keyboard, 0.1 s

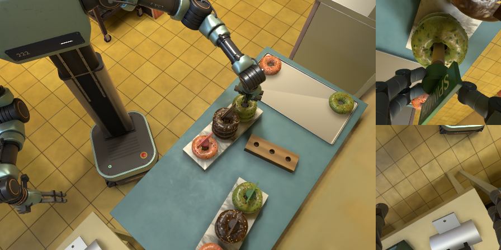R -562 1006 170, 0 100 0, 94 0 33, 126, tips 0 -75 146, 12 74 147, -12 74 147. L 231 997 627, 13 94 30, -93 1 36, 29, tips 0 22 145, 12 -23 146, -12 -24 146. Base. Camera 1190, -3 90 44, 100 3 0

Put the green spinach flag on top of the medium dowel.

L> f5 s1 k1 x15
